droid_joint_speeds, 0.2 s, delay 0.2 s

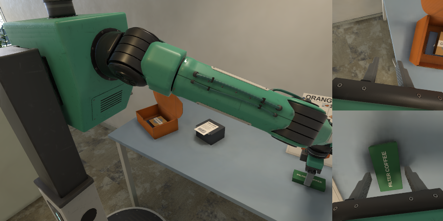R joints 39 63 -67 53 86 -58 75, 506 -688 33, 1 0 -100, -100 -4 -1, 72. L joints 22 53 -32 105 54 -79 7, 557 368 179, 23 -10 -97, -41 -91 -1, 37. Torso joints 811. Base. Camera -272 -607 712, 68 55 -49, 59 -80 -8

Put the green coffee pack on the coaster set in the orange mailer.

[0.00, -0.01, 0.00, -0.03, 0.01, 0.00, -0.02, 0.34, 0.00, 0.00, 0.00, 0.00, 0.00, 0.00, 0.00, 0.66, 0.000, 0.000, 0.000, 0.00]
